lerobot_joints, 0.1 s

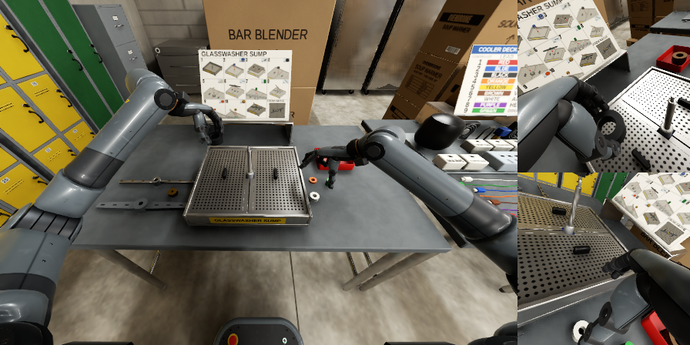R joints 24 65 -19 117 83 -62 3, 552 -202 123, -8 21 -97, 77 64 7, 96, tips 17 -13 122, 29 106 124, 6 107 124, -13 40 67. L joints 47 51 -22 104 71 -78 30, 632 152 231, -11 -31 -95, -93 36 -1, 48, tips 17 -13 124, 26 -78 124, 6 -77 125, -14 -42 56. Torso joints 596. Base. Head 0 45. Camera 131 0 553, 71 0 -71, 0 -100 0
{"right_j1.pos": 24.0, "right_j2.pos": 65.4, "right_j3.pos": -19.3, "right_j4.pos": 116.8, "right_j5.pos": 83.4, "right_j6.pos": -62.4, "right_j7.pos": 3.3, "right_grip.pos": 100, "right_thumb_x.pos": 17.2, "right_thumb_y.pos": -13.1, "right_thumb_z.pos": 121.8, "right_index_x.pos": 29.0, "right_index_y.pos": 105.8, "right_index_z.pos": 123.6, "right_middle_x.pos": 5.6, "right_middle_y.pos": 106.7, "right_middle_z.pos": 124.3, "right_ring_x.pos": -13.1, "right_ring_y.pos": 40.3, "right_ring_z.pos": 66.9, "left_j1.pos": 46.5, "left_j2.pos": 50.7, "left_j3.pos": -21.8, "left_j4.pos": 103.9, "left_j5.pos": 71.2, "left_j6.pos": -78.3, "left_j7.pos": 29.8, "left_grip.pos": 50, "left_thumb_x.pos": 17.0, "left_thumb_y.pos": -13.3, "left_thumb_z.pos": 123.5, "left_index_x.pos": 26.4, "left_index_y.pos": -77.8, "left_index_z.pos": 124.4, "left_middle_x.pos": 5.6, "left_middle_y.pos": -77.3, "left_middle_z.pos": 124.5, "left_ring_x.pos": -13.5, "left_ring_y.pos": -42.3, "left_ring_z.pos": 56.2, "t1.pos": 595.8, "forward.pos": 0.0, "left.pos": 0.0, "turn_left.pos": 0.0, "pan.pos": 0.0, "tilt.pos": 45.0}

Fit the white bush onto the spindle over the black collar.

{"right_j1.pos": 18.5, "right_j2.pos": 67.5, "right_j3.pos": -17.4, "right_j4.pos": 119.2, "right_j5.pos": 78.7, "right_j6.pos": -59.0, "right_j7.pos": 12.4, "right_grip.pos": 100, "right_thumb_x.pos": 17.3, "right_thumb_y.pos": -13.1, "right_thumb_z.pos": 121.6, "right_index_x.pos": 29.3, "right_index_y.pos": 105.8, "right_index_z.pos": 123.8, "right_middle_x.pos": 5.6, "right_middle_y.pos": 106.9, "right_middle_z.pos": 124.3, "right_ring_x.pos": -13.2, "right_ring_y.pos": 40.6, "right_ring_z.pos": 66.9, "left_j1.pos": 49.8, "left_j2.pos": 48.2, "left_j3.pos": -24.0, "left_j4.pos": 107.0, "left_j5.pos": 70.2, "left_j6.pos": -80.3, "left_j7.pos": 34.4, "left_grip.pos": 35, "left_thumb_x.pos": 19.2, "left_thumb_y.pos": -37.4, "left_thumb_z.pos": 119.5, "left_index_x.pos": 25.4, "left_index_y.pos": -65.5, "left_index_z.pos": 122.4, "left_middle_x.pos": 5.6, "left_middle_y.pos": -63.8, "left_middle_z.pos": 121.2, "left_ring_x.pos": -13.4, "left_ring_y.pos": -42.4, "left_ring_z.pos": 56.1, "t1.pos": 595.7, "forward.pos": 0.0, "left.pos": 0.0, "turn_left.pos": 0.0, "pan.pos": 0.1, "tilt.pos": 44.9}
